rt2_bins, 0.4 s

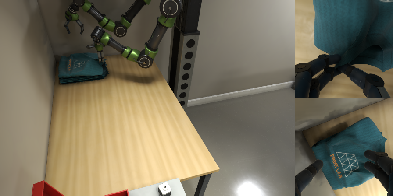R 659 -213 1103, 0 0 -100, -98 20 0, 74, tips 0 -46 146, 12 44 147, -12 45 147. L 504 -27 952, 0 0 -100, 9 -100 0, 0, tips 0 -3 142, 12 -13 143, -12 -7 147. Base. Camera 498 1365 1716, -19 -75 -64, -97 23 1

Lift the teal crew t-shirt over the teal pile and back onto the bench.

0 117 128 127 128 128 128 128 128 132 128 128 126 128 128 126 128 136 131 151 128 128 139 255 128 128 128 128 128 128 128 128 128 128 128 128
